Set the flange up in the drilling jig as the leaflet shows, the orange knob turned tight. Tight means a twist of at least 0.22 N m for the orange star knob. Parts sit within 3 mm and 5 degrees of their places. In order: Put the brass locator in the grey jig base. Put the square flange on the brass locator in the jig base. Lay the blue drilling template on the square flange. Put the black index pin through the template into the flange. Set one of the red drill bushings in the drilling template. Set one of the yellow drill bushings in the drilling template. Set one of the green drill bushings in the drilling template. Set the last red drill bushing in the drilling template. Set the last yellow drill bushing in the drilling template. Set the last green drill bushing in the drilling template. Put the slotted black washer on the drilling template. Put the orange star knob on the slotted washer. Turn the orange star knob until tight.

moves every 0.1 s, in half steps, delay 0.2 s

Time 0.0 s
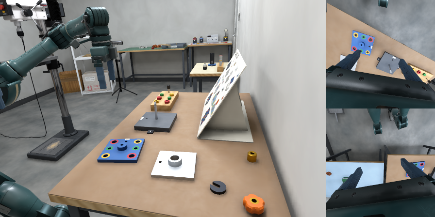C521 R401538350501600500503500600110e372496281 L448545432500600500503500600110e393503482

hold
B501501500
B502503499
B504507497
B506511496
B508514495
B510517494
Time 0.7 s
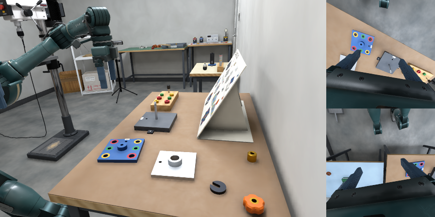C521 R402538352501600500504500600110e373496283 L450545434500600500504500600110e396503484

B512520493
B514523492
B516526490
B517528489
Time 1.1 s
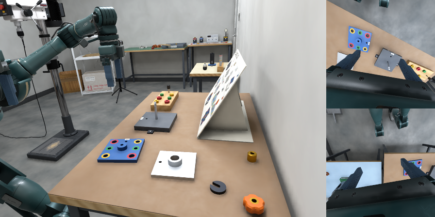C521 R407538358501600500506500600110e376496291 L456545440500600500506500600110e403503491

B518530489
B519532489
B520534488
B522536487
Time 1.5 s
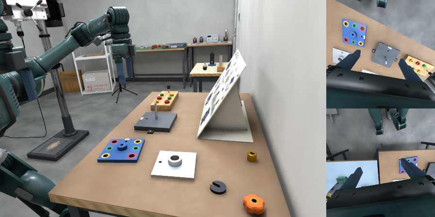C521 R413538367501600500509500600110e381496302 L465545447500600500509500600110e415503501

B522536487
B522536486
B523537486
B523538486
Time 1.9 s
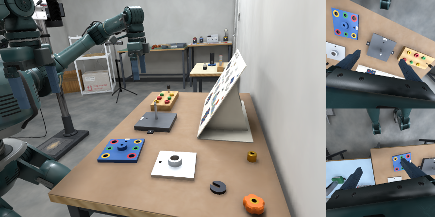C521 R424538381501600500513500599110e388496315 L479546458500600500513500599110e430503513

B523538487
B523538486
B522536487
B521535487
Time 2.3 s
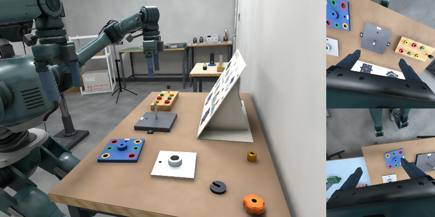C521 R433538391501600500517500599110e396496329 L491545467500600500517500599110e446503525

B520534488
B520532488
B519530489
B517528490
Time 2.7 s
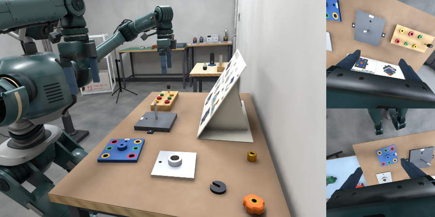C521 R443538402501600500521500598110e403496341 L504545475500600500521500598110e461503535

B515526490
B513523491
B512521493
B511518494
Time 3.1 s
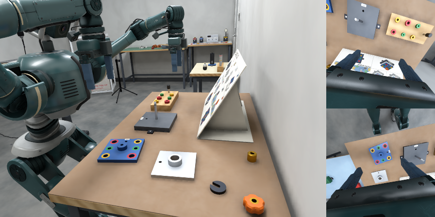C521 R451538410501600500524500597110e409496350 L515546481500600500524500597110e473503542

B509514495
B507511496
B504507497
B502504498
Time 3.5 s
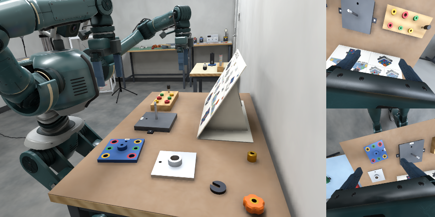C521 R457538415501600500526500597110e413496355 L522546485500600500526500597110e480503546

hold
hold
hold
R515508494500514502497 L493508519500494500493
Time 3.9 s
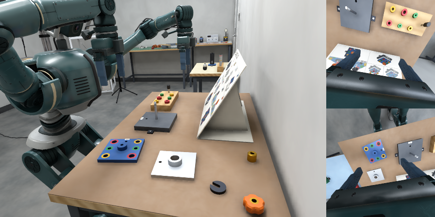C521 R457538416501600500526500596110e413496356 L522546485500600500526500597110e481503547

R535516487501530504492 L484518541500490500480
R552524484503542508500 L476528562500484500500
R566532479505554509493 L471536577500480500479
R573536475505562509500e530508512 L468540587500478500500
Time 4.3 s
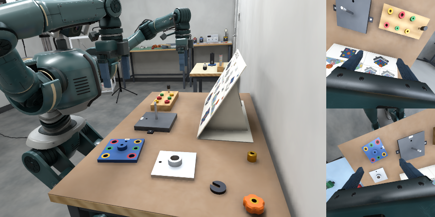C521 R466542413497600502550500587098e417497356 L518550496500600500517500599086e478505556

R577538475507566507494e530506514 L465542592500476500479
R580536477507566507500 L465542592500474500500
R581536476509566505494 L465540592500474500478
R583538476510568503500 L466542590500474502500e443548571
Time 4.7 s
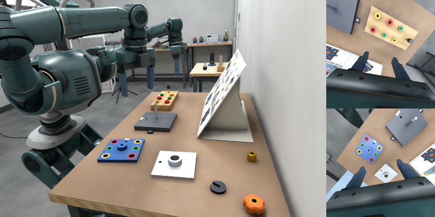C521 R483550408493599511585500552085e424499359 L510559516500600500498500600056e469513575

R581536476510566503494 L468542585500474502481e442546561
R581536476510566503500 L471540577500476500500
R585538476510566501494 L475542564502480500495
R585536474510566497500e530520514 L484542543502488500500
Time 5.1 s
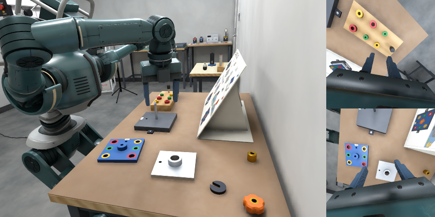C521 R502558402499598522600501503073e432504362 L503569534500600499479501598030e456525589

R587536474512568496494e529520516 L491538523500494502500
R587536474511568494500e531522516 L495522511
R587536474509566493494
R587536472509566491500
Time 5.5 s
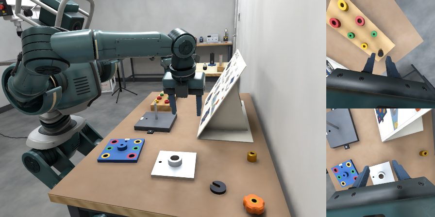C521 R518565397511596527591501459065e439509365 L501575539500600500475500597030e451531593

R589536471509566491494
R587534472507568491500
R583534472507568489494
R577532473504568487500 L500500500
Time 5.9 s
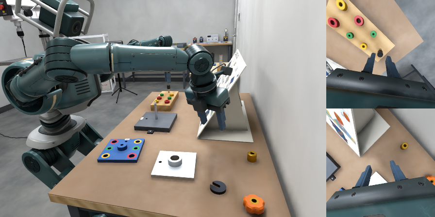C521 R538573390529593522560501420053e447516371 L501575539500600500475500597030e451531593

R569530472502564488496e527532531
R561530477500556488500e529536534
R554534480501546490500e530542538
R538534486501530494500
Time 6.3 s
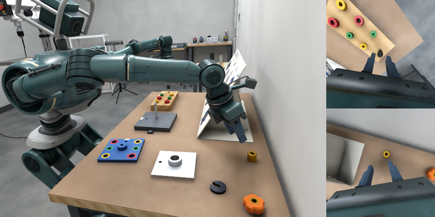C521 R554582384545589505511500401043e454523378 L501575539500600500475500597030e451531593

R521534491499518496500
R510520497
hold
hold
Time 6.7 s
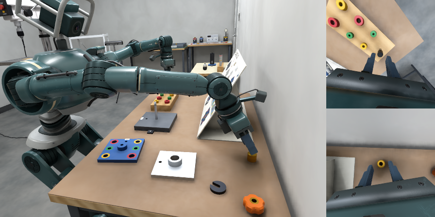C521 R559587382548588500500500400043e458530384 L501575539500600500475500597030e451531593

hold
hold
R504514501
R510528503
R508536501
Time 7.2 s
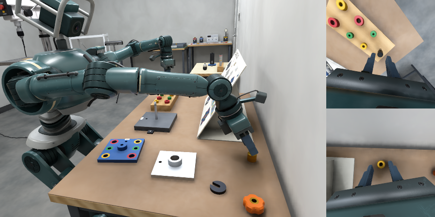C521 R559588382548588500500500400043e458531384 L501575539500600500475500597030e451531593

R502532500
R500518500
hold
R500500500
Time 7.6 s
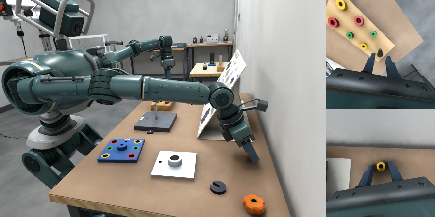C521 R560594382548588500500500400043e460536387 L501575539500600500475500597030e451531593

R500500500500500500460
R500500500500500500460
R500500500500500500462
hold
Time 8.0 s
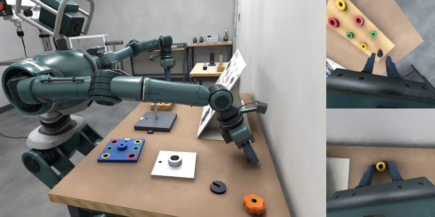C521 R560595382548588500500500400029e460536387 L501575539500600500475500597030e451531593

hold
hold
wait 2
R500476500
R496454503
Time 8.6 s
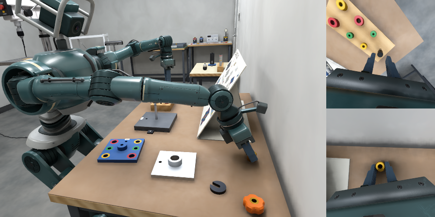C521 R560594382548588500500500400025e460536387 L501575539500600500475500597030e451531593

R479446511
R462450519e466432448
R447454528e458432445
R431464538e449438443
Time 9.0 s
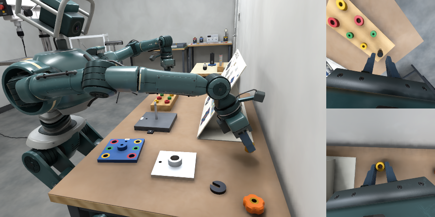C521 R556584385548588500500500400025e455525380 L501575539500600500475500597030e451531593

R420474548e449442451 L500500500
R413478559e452452458
R414480565e457460470
R419480570
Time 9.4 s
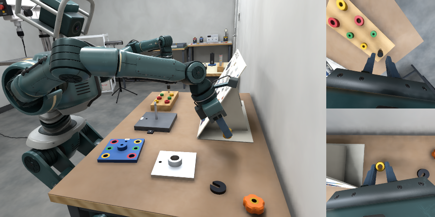C521 R539578395548588500500500400025e444512369 L501575539500600500475500597030e451531593

R422480576
R424480579
R429480583500500500500
R431480586
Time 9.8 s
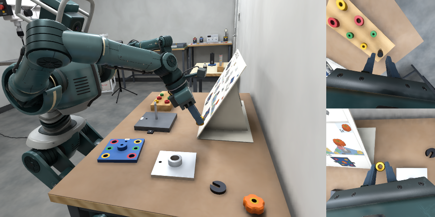C521 R519573413548588500500500400025e437503368 L501575539500600500475500597030e451531593

R433480584
R435480586e496456543
R436478588
R436478588
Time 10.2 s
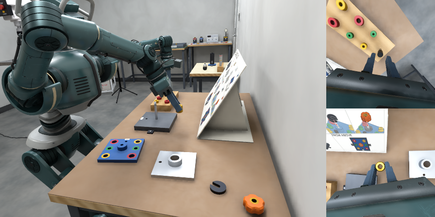C521 R506569430548588500500500400025e435493375 L501575539500600500475500597030e451531593

R437482586
R439488581
R446496572
R463510550
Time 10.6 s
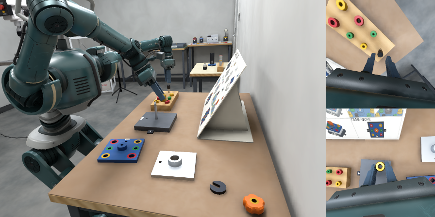C521 R490565450548588500500500400025e436486387 L501575539500600500475500597030e451531593

R480520527e504494532
R492514511
R498504502
hold
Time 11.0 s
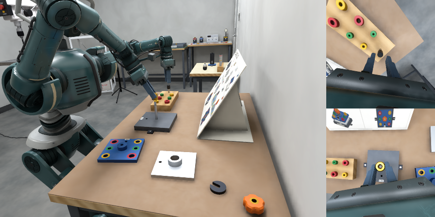C521 R486568456548588500500500400025e436484394 L501575539500600500475500597030e451531593

hold
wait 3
R501506504
R501514506500500498500
R501518504
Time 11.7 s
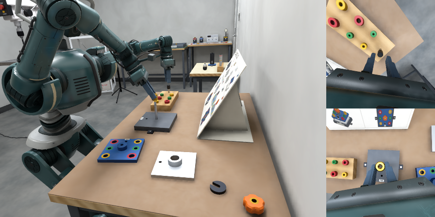C521 R486568456548588500500500400025e437484394 L501575539500600500475500597030e451531593

R500518502
R500524500
R500540500500500500500
R500548500
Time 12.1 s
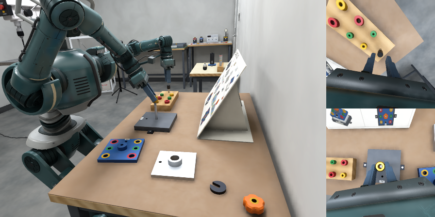C521 R486572457548587500500500400025e439485396 L501575539500600500475500597030e451531593

R500554502
R500556502
R502550502e521518521
R502536502
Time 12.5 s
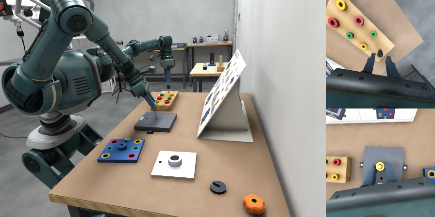C521 R486585456548588500500500400025e444490400 L501575539500600500475500597030e451531593

R502522502
R502512502
hold
hold
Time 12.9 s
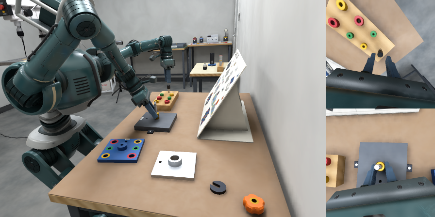C521 R486590456548588500500500400025e447492402 L501575539500600500475500597030e451531593

R502502502500500500511
hold
hold
R500498500
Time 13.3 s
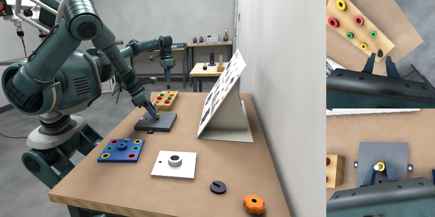C521 R486591457548587500500500400036e447492402 L501575539500600500475500597030e451531593

R498486500
R500464500
R500438498
R500416498
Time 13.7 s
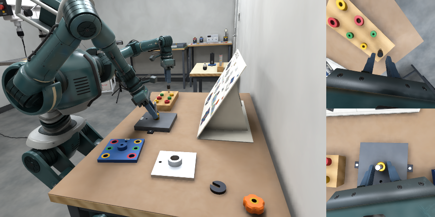C521 R486585457548587500500500400036e445491401 L501575539500600500475500597030e451531593

R502414488501490504503
R507428467499472510500
R511454448498458514500
R512486440496450517500
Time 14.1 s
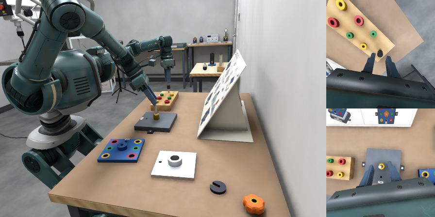C521 R487569453545589504510500400039e437487389 L501575539500600500475500597030e451531593

R513508434494448517505
R515518421492448515500e487556423
R515522409492446515500e484556432
R517524403490446516500
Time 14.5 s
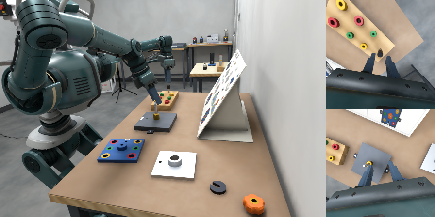C521 R490569436528594516550500414044e434498368 L501575539500600500475500597030e451531593

R520526398488446514505
R520526398488446512500
R520524398487446510503
R520524400485446508500
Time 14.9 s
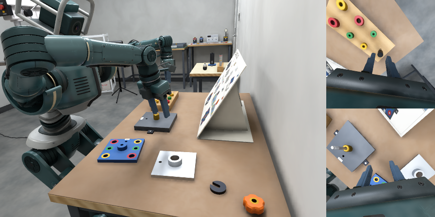C521 R494574416513598517577500437049e431510357 L501575539500600500475500597030e451531593

R519524404483446506500e503520493
R517524409483446506500e506516497
R517522419484450504504e506512499
R516524427486456502500
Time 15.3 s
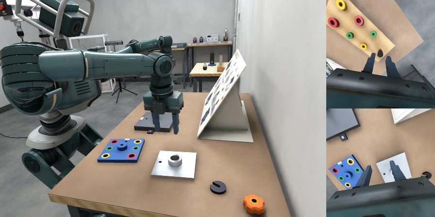C521 R499580392502600507597500477056e431516355 L501575539500600500475500597030e451531593

R512528444490466501500
R509536464494480501500
R505530481496490499500
hold
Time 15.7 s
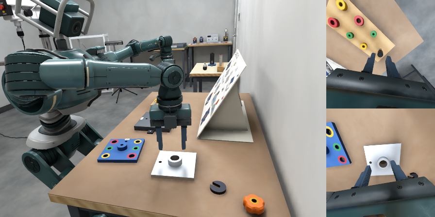C521 R501586382500600501600500498056e433519354 L501575539500600500475500597030e451531593

hold
hold
hold
R500500500
hold
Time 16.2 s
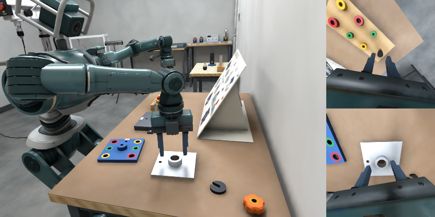C521 R502588381501600500600499500056e432520354 L501575539500600500475500597030e451531593

hold
R504514501
R506528501
R504534499
R502530500502500498500
R500518500
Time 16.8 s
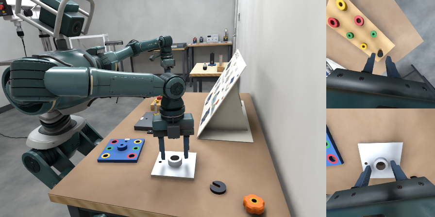C521 R503593381501600500600499500056e434522354 L501575539500600500475500597030e451531593

R498506500500500500500
hold
R500498500500500500460
R500498500500500500460
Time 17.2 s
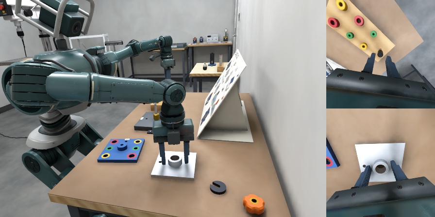C521 R502595381501600501600499500055e434523354 L501575539500600500475500597030e451531593

R500500500500500500460
R500500500500500500460
R500500500500500500490
R500500500500500500490
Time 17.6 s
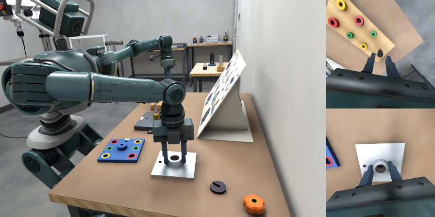C521 R502595381501600501600499500041e434523354 L501575539500600500475500597030e451531593

R500500500500500500490
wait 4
R500478500
R501456504
R495436525
R489430548
R482438571500502500500e503460518
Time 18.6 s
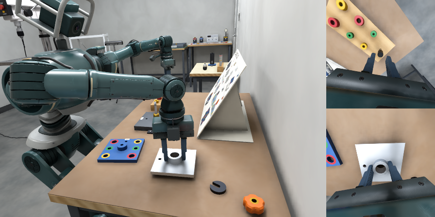C521 R502589382501600501600499499041e433520354 L501575539500600500475500597030e451531593

R476452586500504500500e510460525
R475458594
R475462596500502500500
R473464597
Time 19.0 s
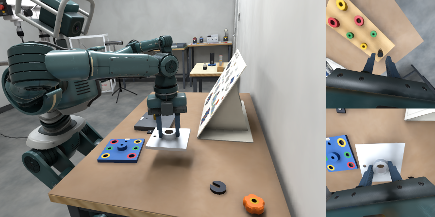C521 R497576401501600500600499498041e435512359 L501575539500600500475500597030e451531593

R473466595500502502500
R475464594
R475466594500502500500e521466551
R474472590500502500500
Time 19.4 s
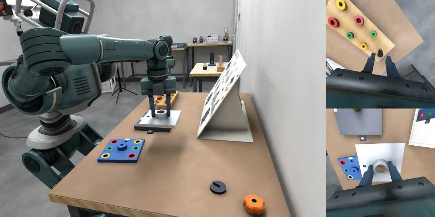C521 R492569420500600500600500496041e440506368 L501575539500600500475500597030e451531593

R475480582500502500500
R484498559500502500500
R493514533
R498514514
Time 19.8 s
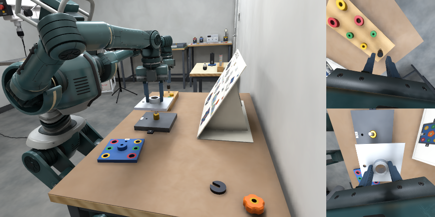C521 R486565439500600500600500495041e444501378 L501575539500600500475500597030e451531593

hold
hold
hold
hold
